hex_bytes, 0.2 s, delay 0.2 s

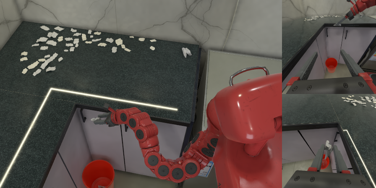R -209 1159 752, -70 64 33, 42 0 91, 30. L -299 1153 371, 0 37 93, 100 -4 2, 80. Camera 2036, 0 79 62, 100 0 0

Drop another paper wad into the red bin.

6817819B682F7E07D6A798008007FF800800800000
